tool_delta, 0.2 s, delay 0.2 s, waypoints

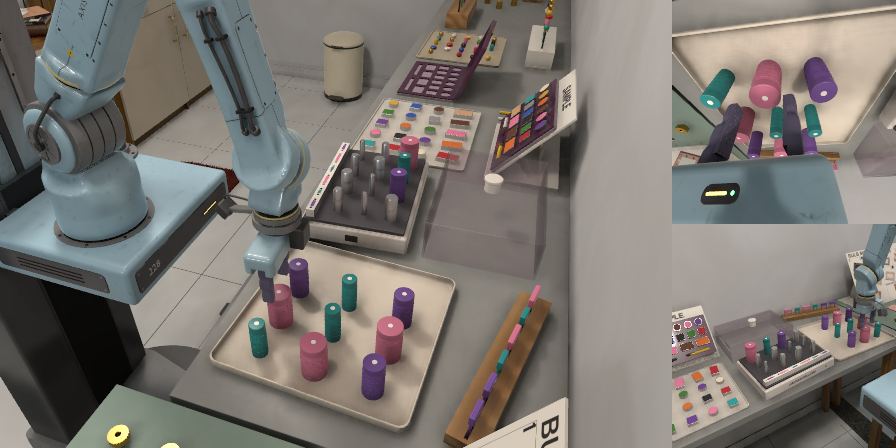R -82 543 598, 0 100 0, 27 0 96, 49. Camera 633, 0 61 79, 100 0 0

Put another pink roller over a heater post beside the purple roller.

R498498518500500500500
